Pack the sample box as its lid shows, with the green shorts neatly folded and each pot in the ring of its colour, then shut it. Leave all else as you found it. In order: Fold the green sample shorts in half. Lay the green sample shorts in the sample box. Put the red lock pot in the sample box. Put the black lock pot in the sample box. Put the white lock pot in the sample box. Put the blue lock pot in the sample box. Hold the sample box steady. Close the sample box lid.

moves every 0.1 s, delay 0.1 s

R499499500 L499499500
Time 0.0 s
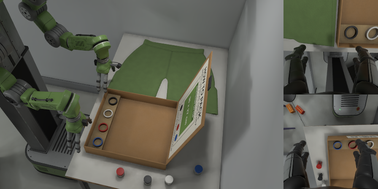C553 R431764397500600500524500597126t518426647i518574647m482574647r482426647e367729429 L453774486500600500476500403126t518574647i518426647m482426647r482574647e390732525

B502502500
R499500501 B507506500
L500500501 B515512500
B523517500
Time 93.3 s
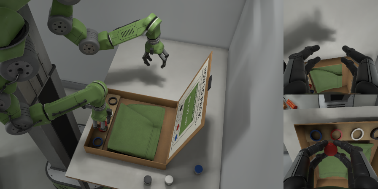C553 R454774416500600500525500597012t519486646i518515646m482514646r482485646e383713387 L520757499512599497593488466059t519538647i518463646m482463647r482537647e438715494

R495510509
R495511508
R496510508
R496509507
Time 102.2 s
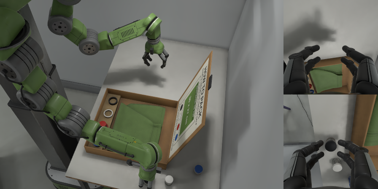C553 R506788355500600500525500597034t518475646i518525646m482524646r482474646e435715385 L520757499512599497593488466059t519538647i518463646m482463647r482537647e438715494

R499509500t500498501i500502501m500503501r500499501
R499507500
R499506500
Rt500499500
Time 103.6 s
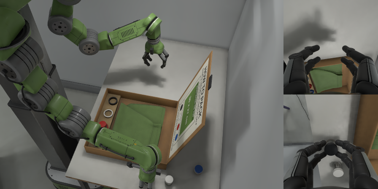C553 R506793355500600500525500597021t518482647i518519647m482519647r482481647e436715384 L520757499512599497593488466059t519538647i518463646m482463647r482537647e438715494

Rt500505500i500494500m500495500r500505500
Rt500500499i500499500m500500499r500506500
Rt500503498i500495498m500496498r500504498
Rt500508497i500489496m500489496r500510496
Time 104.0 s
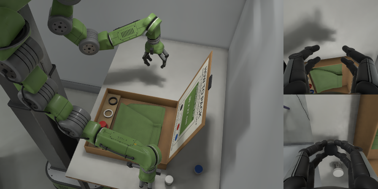C553 R506793355500600500525500597016t518484647i518517647m482517647r482485647e436715384 L520757499512599497593488466059t519538647i518463646m482463647r482537647e438715494

Rt500511496i500484494m500484494r500513494
Rt500508497i500488495m500487496r500511496
Rm500489496
hold
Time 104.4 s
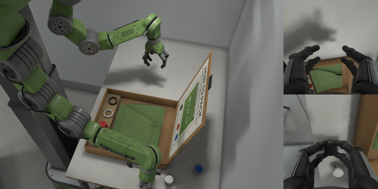C553 R506793355500600500525500597013t519486646i518515647m482515646r482486646e436715384 L520757499512599497593488466059t519538647i518463646m482463647r482537647e438715494

hold
R499492501
R499484501
R498481502
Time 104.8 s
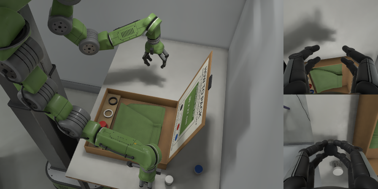C553 R506790356500600500525500597013t519486646i518515646m482515646r482486646e436715385 L520757499512599497593488466059t519538647i518463646m482463647r482537647e438715494

R498481503
R498480503
R497480504
R497481505
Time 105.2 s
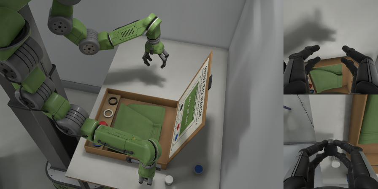C553 R506782357500600500525500597013t519486646i518515646m482515646r482486646e434714385 L520757499512599497593488466059t519538647i518463646m482463647r482537647e438715494

R497482506t499508497i500488495m500489496r500512495
R496486507t499509497i500487495m500488496r500513495
R496489509
R494492512m500488495
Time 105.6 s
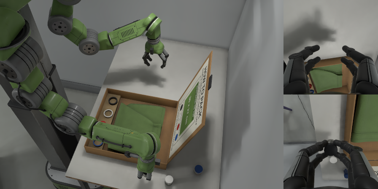C553 R505775359500600500525500597013t519486646i518515646m482515646r482486646e432714387 L520757499512599497593488466059t519538647i518463646m482463647r482537647e438715494

R492494516
R489495522
R487495527
R485496532
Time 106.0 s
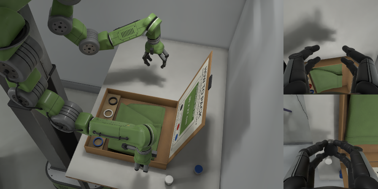C553 R502773366500600500525500597013t519486646i518515646m482515646r482486646e428714390 L520757499512599497593488466059t519538647i518463646m482463647r482537647e438715494

R484497536
R483497539t500510496i500486494m500486495r500514494
R483498539t500511495i500484493m500485494r500516493
R483500538
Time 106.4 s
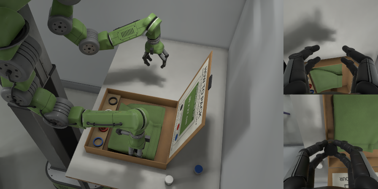C553 R494771384500600499525501597012t519486646i518515646m482514646r482486646e419716395 L520757499512599497593488466059t519538647i518463646m482463647r482537647e438715494

R483500537
R483500537t499510496
R483500538
R482501539
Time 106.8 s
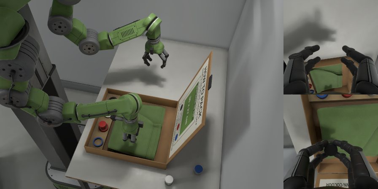C553 R488771401500600499525501597012t519487646i518514646m482514646r482486646e411717397 L520757499512599497593488466059t519538647i518463646m482463647r482537647e438715494

R483500539
R483500538
R483501537
R484501536
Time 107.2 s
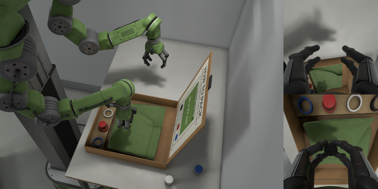C553 R481771416500600499525501597012t519487646i518514646m482514646r482486646e407717397 L520757499512599497593488466059t519538647i518463646m482463647r482537647e438715494

R484501535
R485501533e501498501
R486501531
R486501530
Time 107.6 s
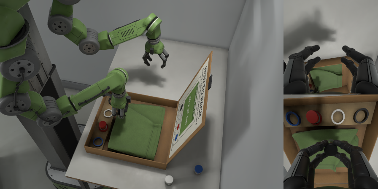C553 R474772433500600499525501597012t519487646i518514646m482514646r482486646e407718397 L520757499512599497593488466059t519538647i518463646m482463647r482537647e438714494

R486501528
R488500526
R489501524
R490503522
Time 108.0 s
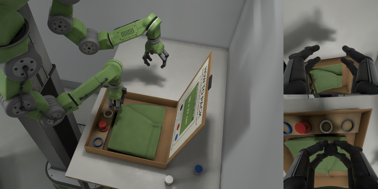C553 R470773445500600499525501597012t519487646i518514646m482514646r482486646e408718398 L520757499512599497593488466059t519538647i518463646m482463647r482537647e438714494

R491504520
R491506518
R492507516
R492508515i501484494m501484494r501516493 L499499500
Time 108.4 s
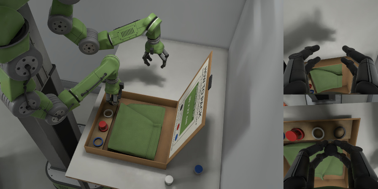C553 R466775454500600499525500597012t519487646i518514646m482514646r482486646e411719401 L520757499512599497593488466059t519538647i518463646m482463647r482537647e438714494

R493509514
R494509512
R494509511
R494508511
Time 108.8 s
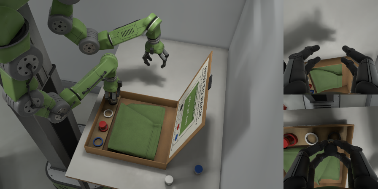C553 R463779460500600500525500597012t519487646i518514646m482514646r482486646e412719403 L520757499512599497593488466059t519538647i518463646m482463647r482537647e438714494

R494507510i501484493m501485493r501516493
R496504506i501484493m501485493r501516493
Ri501484493m501485493r501516493
Ri501485493m501485494r501516493
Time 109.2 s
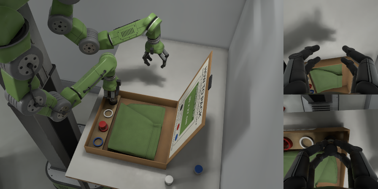C553 R462782465500600500525500597012t519486646i518514646m482514646r482486646e413720405 L520757499512599497593488466059t519538647i518463646m482463647r482537647e438714494

Ri501485493m501485494r501516493
Ri501485494m501485494r501516493
Ri501485494m501485494r501516493
R498500499i501485494m501485494r501516493
R498500498i501485494m501485494r501516493
R498501498i502485494m502485494r502516493
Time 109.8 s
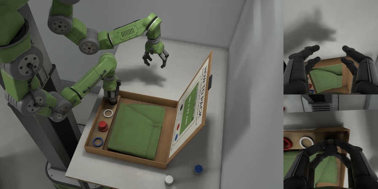C553 R462782465500600500525500597012t519486646i518514646m482514646r482486646e413720405 L520757499512599497593488466059t519538647i518463646m482463647r482537647e438714494

R498501498i502485494m502485494r502516493
R498502499i502485494m502485494r502516493
R499503499i502485494m502485494r502516493
R499504499i502485494m502485494r502516493
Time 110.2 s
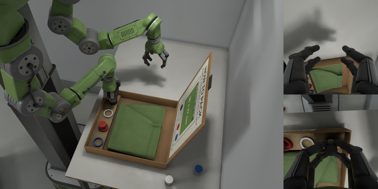C553 R461783464500600500525500597012t519486646i518514646m482514646r482486646e412720404 L520757499512599497593488466059t519538647i518463646m482463647r482537647e438714494

R499505500i502485494m502485494r502516493
R499505500i502485494m502485494r502516493
R499505499i502485494m502485494r502516493
R499504499i502485494m502485494r502516493
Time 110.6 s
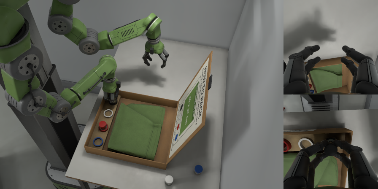C553 R461785464500600500525500597012t519486646i518514646m482514646r482486646e412720404 L520757499512599497593488466059t519538647i518463646m482463647r482537647e438714494

R499504499i502485494m502485494r502516493
R499503500i502485494m502485494r502516493
Ri502485494m502485494r502516493
Ri502485494m502485494r502516493
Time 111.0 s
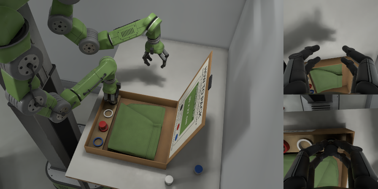C553 R461787464500600500525500597011t519486646i518514646m482514646r482486646e412721404 L520757499512599497593488466059t519538647i518463646m482463647r482537647e438714494

R499501499i502485494m502485494r502516493
Ri502485494m502485494r502516493
Rt499507497i502488495m502489496r502512495
R499500499t500503499i501496499m501496499r501504499
Rt500499500i500501500m500501500r500499500
Rt500499500i500501500m500501500r500499500
Rt500498500i500501500m500501500r500498500
Rt500498500i500502500m500502500r500498500
